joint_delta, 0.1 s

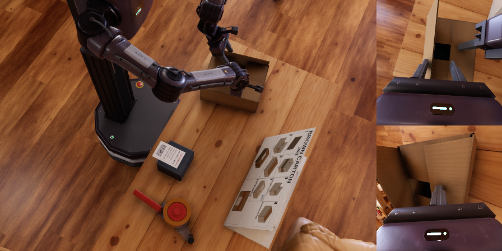R joints 80 15 -113 67 -40 20 -38, 531 35 118, -6 49 -87, 10 -86 -50, 0. L joints 95 26 -120 116 -66 -35 5, 453 105 184, 46 7 -88, 12 -99 -1, 56. Torso joints 842. Base. Camera 665 -877 1624, -16 39 -91, 93 38 0

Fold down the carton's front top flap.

R494496498492502499500500 L494492502490508497497499 B500500500
